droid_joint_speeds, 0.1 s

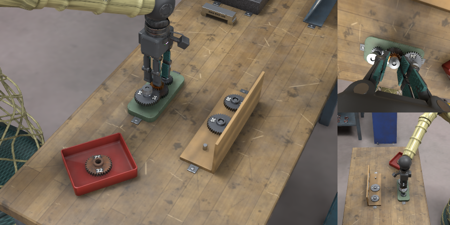R joints 129 5 53 89 -47 -66 63, 738 133 88, 0 -1 -100, -5 -100 1, 31. Torso joints 518. Base. Camera 1270 -796 1042, -33 61 -72, 87 49 2

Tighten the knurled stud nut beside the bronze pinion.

[0.14, 0.08, 0.18, -0.02, 0.05, -0.26, -0.01, 0.35, 0.003, 0.000, 0.000, 0.00]
